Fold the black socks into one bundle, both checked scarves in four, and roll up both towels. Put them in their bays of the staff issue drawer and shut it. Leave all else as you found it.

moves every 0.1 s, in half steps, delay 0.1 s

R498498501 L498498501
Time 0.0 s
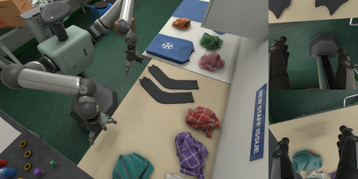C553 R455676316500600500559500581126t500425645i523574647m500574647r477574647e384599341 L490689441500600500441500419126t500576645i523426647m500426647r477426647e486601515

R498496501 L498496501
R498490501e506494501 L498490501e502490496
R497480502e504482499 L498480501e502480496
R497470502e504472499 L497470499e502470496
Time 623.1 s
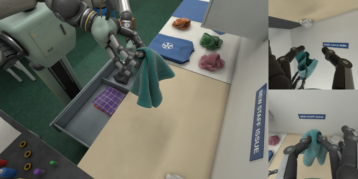C553 R505568338586542472469500405002t500489645i523577645m500509647r477577645e384536313 L506635394538531413593489536044t500532645i523398629m500470647r477398629e470594532

L497476486472484506500
L497484490481490503500
hold
hold
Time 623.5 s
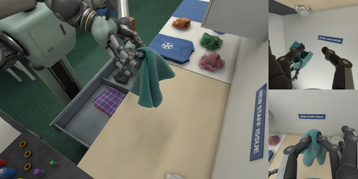C553 R505568338586542472469500405002t500489645i523577645m500509647r477577645e384536313 L506631392545517412589500546045t500532645i523398629m500470647r477398629e472598530

hold
hold
hold
L496498497
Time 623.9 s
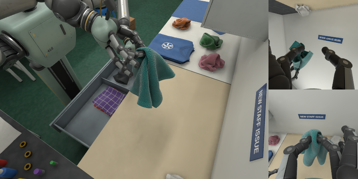C553 R505568338586542472469500405002t500489645i523577645m500509647r477577645e384536313 L506631392545517412589500545045t500532645i523398629m500470647r477398629e472598530

hold
hold
hold
L499480469499492498500t500499500m500502500
L502464440496484497500t500495499i500501501m500507499r500502502
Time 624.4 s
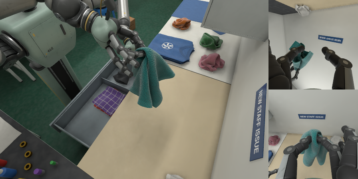C553 R505568338586542472469500405002t500489645i523577645m500509647r477577645e384536313 L506631391545517412589500545045t500532645i523398629m500470647r477398629e472598529

L505458429495480496500t500498500i500499500m500501500r500499500e565488413
L507462433495480496500t500497499i500500501m500504499r500500501
L507464440495480496500t500500501m500499500r500499499
L507466444494480497500t500501500i500501501
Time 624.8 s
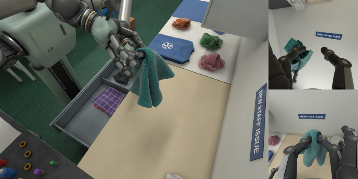C553 R505569337586542471469500405002t500489645i523577645m500509647r477577645e384536313 L508624378556513418583499556039t500529645i523397628m500473646r477397629e483596513

L508472451495480496500t500501500r500499499
L509478452495480496500i500499499r500497497
L511482456496484497500
L511484460496488497500e515494438
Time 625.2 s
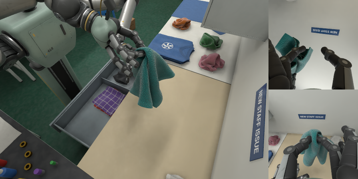C553 R505568338586542471469500405002t500489645i523577645m500509647r477577645e384536313 L510618367568509427573500568039t500530645i523398630m500473646r477400631e491597495

L513484464498490496500e512494446
L512486467498492496500e509498452
L514490470498492496500e503500455
L514494475498492496500i500498498e505502459
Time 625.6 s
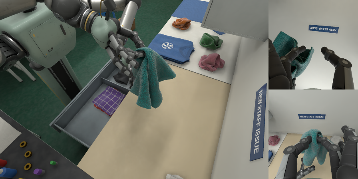C553 R505568338586542471469500405002t500489645i523577645m500509647r477577645e384536313 L513615359574507433568500574039t500530645i523399630m500473646r477400631e493596483

L508496485499494498500e502502474
Le497502490
hold
hold
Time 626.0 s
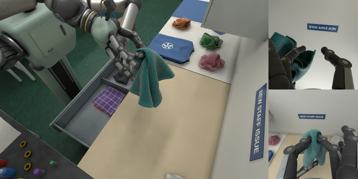C553 R505569337586542472469500405002t500489645i523577645m500509647r477577645e384536313 L516614355576505436564499576039t500530645i523399631m500473646r477400631e494595477

hold
hold
L498500501
L499500503
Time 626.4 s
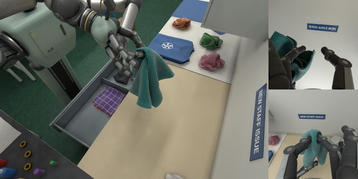C553 R505568338586542472469500405002t500489645i523577645m500509647r477577645e384536313 L515614355576505436565499576039t500530645i523399631m500473646r477400631e494595477

hold
hold
L496498502
hold
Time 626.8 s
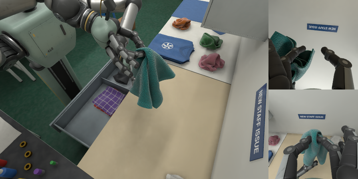C553 R505568338586542472469500405002t500489645i523577645m500509647r477577645e384536313 L516614355576505436565499576039t500530645i523399631m500473646r477400631e494595477

hold
hold
hold
hold
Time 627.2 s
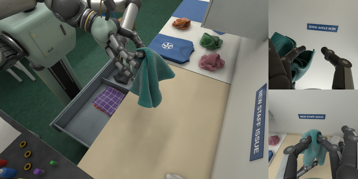C553 R505568338586542472469500405002t500489645i523577645m500509647r477577645e384536313 L516614355576505436565499576039t500530645i523399631m500473646r477400631e494595478

hold
hold
hold
hold
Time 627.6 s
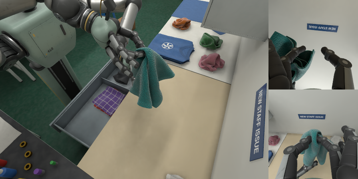C553 R505568338586542472469500405002t500489645i523577645m500509647r477577645e384536313 L516614355576505436565499576039t500530645i523399631m500473646r477400631e494595478

hold
hold
hold
hold
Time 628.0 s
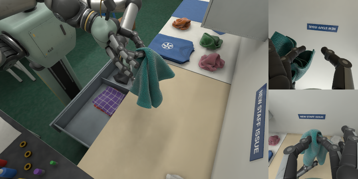C553 R505568338586542472469500405002t500489645i523577645m500509647r477577645e384536313 L516614355576505436565499576039t500530645i523399631m500473646r477400631e494595478

hold
hold
hold
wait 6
L503494494i500498498r500498498
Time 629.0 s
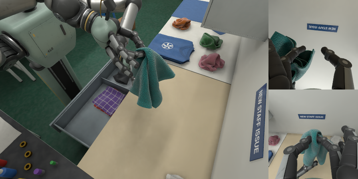C553 R505568338586542472469500405002t500489645i523577645m500509647r477577645e384536313 L516614355576505436565499576039t500530645i523399631m500473646r477400631e494595478

L510490488
L511486487t500495499i500499499m500507499r500498499
L508486489t500499500i500498498m500501500r500497497
L507484492t500498500m500502500
